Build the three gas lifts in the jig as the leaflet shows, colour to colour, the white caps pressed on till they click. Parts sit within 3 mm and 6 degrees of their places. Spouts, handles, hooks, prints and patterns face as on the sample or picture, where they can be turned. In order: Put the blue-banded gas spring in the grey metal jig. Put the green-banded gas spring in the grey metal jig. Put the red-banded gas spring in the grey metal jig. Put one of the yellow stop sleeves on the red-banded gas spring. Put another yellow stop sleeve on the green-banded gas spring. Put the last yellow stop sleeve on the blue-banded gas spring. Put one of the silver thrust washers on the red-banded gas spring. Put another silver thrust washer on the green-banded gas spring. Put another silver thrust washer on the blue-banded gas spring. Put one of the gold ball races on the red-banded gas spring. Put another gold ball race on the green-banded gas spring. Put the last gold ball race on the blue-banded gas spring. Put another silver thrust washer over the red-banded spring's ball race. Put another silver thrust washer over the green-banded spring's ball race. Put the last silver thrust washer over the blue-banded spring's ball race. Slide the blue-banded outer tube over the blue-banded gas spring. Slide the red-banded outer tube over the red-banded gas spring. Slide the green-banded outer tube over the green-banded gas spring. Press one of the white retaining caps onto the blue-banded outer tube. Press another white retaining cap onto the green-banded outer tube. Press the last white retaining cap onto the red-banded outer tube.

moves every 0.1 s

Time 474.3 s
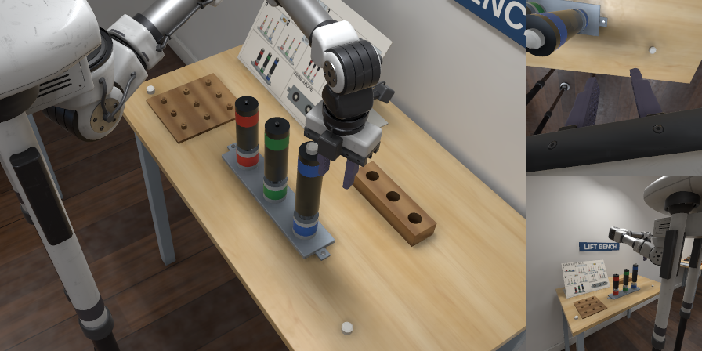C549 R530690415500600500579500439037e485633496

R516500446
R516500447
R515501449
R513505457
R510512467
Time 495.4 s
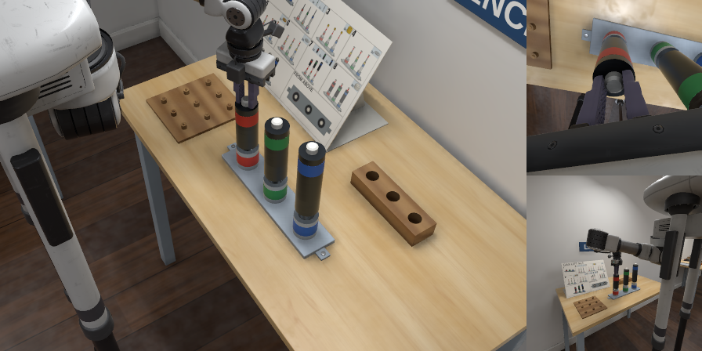C549 R491715492500600500584500446021e406646522

hold
R500499500500500500513
R500500500
hold
hold
hold
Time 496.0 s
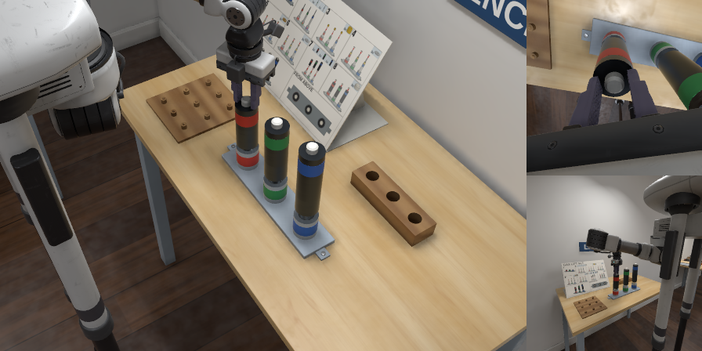C549 R491714492500600500584500446034e406646522

hold
hold
hold
R499491500
R498481499
R493470496
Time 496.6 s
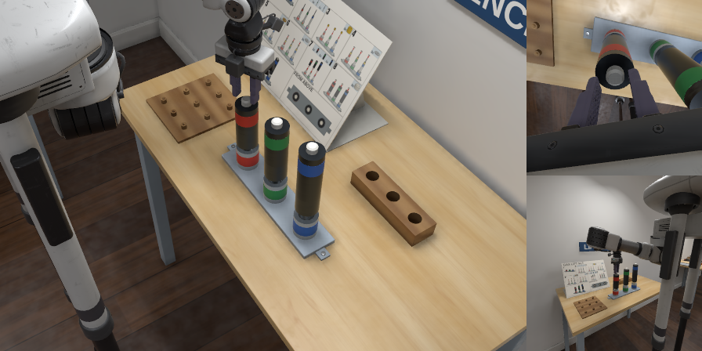C549 R490709491500600501584500446034e405644521

R488463492500500500536
R483458489
R481458488
R484467490
R489478493
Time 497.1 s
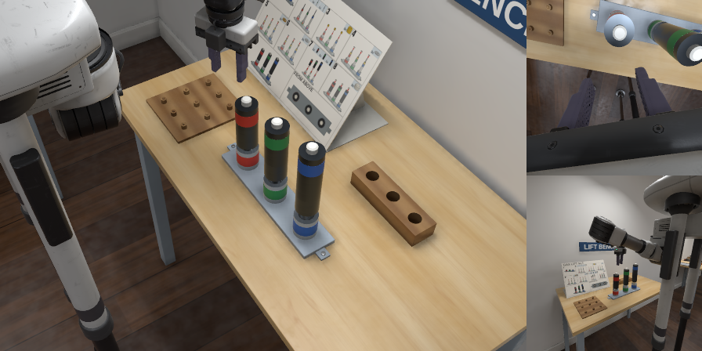C549 R482690486501600501584500446056e397636517

R495489496
hold
R500500500
hold
hold
